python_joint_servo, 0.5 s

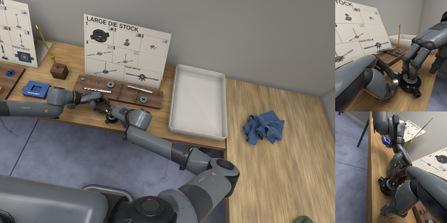R joints 37 54 -76 112 32 -30 23, 476 -32 38, 8 8 -99, 50 86 11, 61, tips 17 8 124, 27 86 125, 6 87 125, -13 40 67. L joints 45 51 -90 85 15 14 87, 526 47 19, -21 -60 -77, -86 49 -16, 4, tips 16 -32 123, 25 -60 124, 6 -45 64, -14 -42 57. Torso joints 747. Base. Camera 112 -178 882, 48 -8 -87, 15 -97 18
right.servo_j([0.638, 0.939, -1.322, 1.963, 0.558, -0.515, 0.396])
right.gripper.move(0.061)
right.move_thumb(0.017, 0.008, 0.124)
right.move_index(0.027, 0.086, 0.125)
right.move_middle(0.006, 0.087, 0.125)
right.move_ring(-0.013, 0.040, 0.067)
left.servo_j([0.786, 0.898, -1.578, 1.478, 0.267, 0.246, 1.525])
left.gripper.move(0.004)
left.move_thumb(0.016, -0.032, 0.123)
left.move_index(0.025, -0.060, 0.124)
left.move_middle(0.006, -0.045, 0.064)
left.move_ring(-0.014, -0.042, 0.057)
torso.move(0.747)
base.move(0.000, 0.000, 0.000)

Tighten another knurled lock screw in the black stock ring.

right.servo_j([0.641, 0.938, -1.325, 1.960, 0.561, -0.519, 0.394])
right.gripper.move(0.059)
right.move_index(0.027, 0.084, 0.126)
right.move_middle(0.006, 0.083, 0.125)
left.servo_j([0.789, 0.896, -1.582, 1.475, 0.266, 0.247, 1.528])
left.gripper.move(0.013)
left.move_thumb(0.017, -0.025, 0.123)
left.move_index(0.026, -0.067, 0.124)
left.move_middle(0.006, -0.043, 0.072)
left.move_ring(-0.013, -0.041, 0.064)
